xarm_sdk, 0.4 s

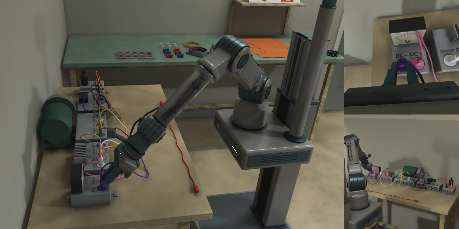R 692 342 878, 63 -2 -78, -4 -100 -2, 19. Base. Camera 715 1209 1580, -22 -85 -48, -97 22 5
arm.set_servo_cartesian([691.9, 341.7, 878.5, -178.9, -38.7, -3.3])
arm.set_gripper_position(146)
base.move(0.0, 0.0, 0.0)

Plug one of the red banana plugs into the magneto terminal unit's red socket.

arm.set_servo_cartesian([660.5, 342.4, 922.7, -170.0, -28.3, -17.3])
